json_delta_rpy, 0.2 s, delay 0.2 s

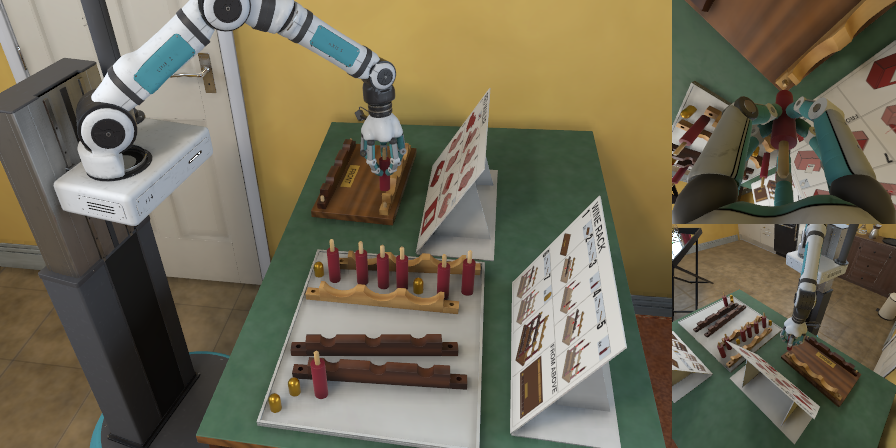R 544 404 164, 7 -8 -99, 100 1 7, 21, tips 0 -18 146, 17 -6 146, 11 15 146, -11 15 146, -18 -6 146. Base. Camera 1023 -928 1043, -34 73 -60, 92 38 -7

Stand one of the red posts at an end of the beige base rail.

{"arm": {"position": {"x": -0.5, "y": -0.5, "z": -0.4}, "grip": 0.04}}
